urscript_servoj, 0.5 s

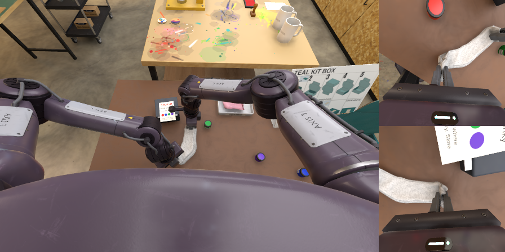R joints 72 -4 -118 52 -61 4 56, 479 13 20, -7 -1 -100, 99 8 -7, 7. L joints 69 37 -116 120 -51 -39 25, 289 77 70, 13 -15 -98, 66 -72 19, 6. Torso joints 831. Base. Camera 119 5 741, 45 2 -89, 5 -100 0
servoj([1.2644, -0.0750, -2.0568, 0.9098, -1.0601, 0.0784, 0.9856]) # right
rq_move(239) # right
servoj([1.2048, 0.6409, -2.0189, 2.1025, -0.8975, -0.6757, 0.4363]) # left
rq_move(241) # left
set_torso([0.831])
set_base([0.000, 0.000, 0.0000])

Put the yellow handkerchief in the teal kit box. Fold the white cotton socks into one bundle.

servoj([1.2608, -0.0971, -2.0598, 0.8604, -1.0812, 0.1209, 0.9624]) # right
servoj([1.1958, 0.6322, -2.0071, 2.0887, -0.7848, -0.7573, 0.4793]) # left
rq_move(239) # left
set_torso([0.830])
set_base([0.000, 0.000, 0.0002])
